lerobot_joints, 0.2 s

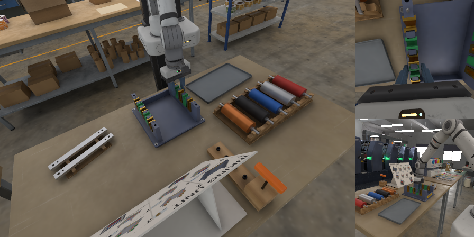R joints 11 39 102 0 39 -21, 593 -103 77, -1 0 -100, 19 -98 0, 33. Torso joints 568. Base. Camera 1176 -272 552, -66 17 -73, 35 93 -9
{"j1.pos": 10.8, "j2.pos": 39.1, "j3.pos": 101.9, "j4.pos": -0.4, "j5.pos": 39.3, "j6.pos": -21.4, "grip.pos": 30, "t1.pos": 567.8, "forward.pos": 0.0, "left.pos": 0.0, "turn_left.pos": 0.0}

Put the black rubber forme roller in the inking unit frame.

{"j1.pos": 10.2, "j2.pos": 36.0, "j3.pos": 100.6, "j4.pos": -0.4, "j5.pos": 43.8, "j6.pos": -20.8, "grip.pos": 56, "t1.pos": 567.8, "forward.pos": 0.0, "left.pos": 0.0, "turn_left.pos": 0.0}
